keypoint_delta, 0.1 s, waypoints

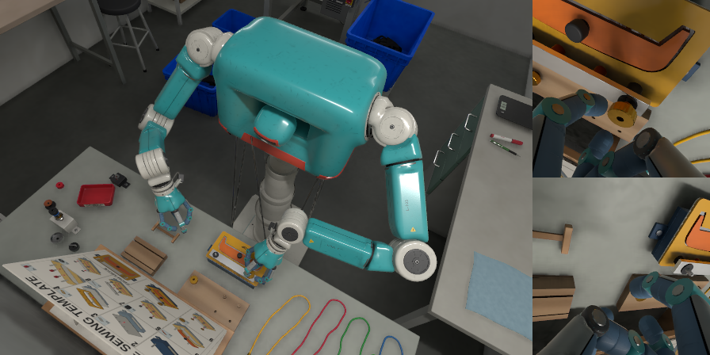R -188 894 408, 26 89 -38, 49 -46 -74, 0, tips 0 24 85, 18 0 123, 0 30 123, -18 0 123. L 32 921 283, -42 86 -28, 70 50 51, 0, tips 0 -23 85, 23 0 123, 0 -18 123, -23 0 123. Base. Camera 1855, 6 83 55, 100 -8 0

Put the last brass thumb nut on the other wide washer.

R530513464481501491475501488t500500500i500500500m500500500r500500500 L487483491524512521527517514t500500499i500500500m500499500r500500500 B500500500
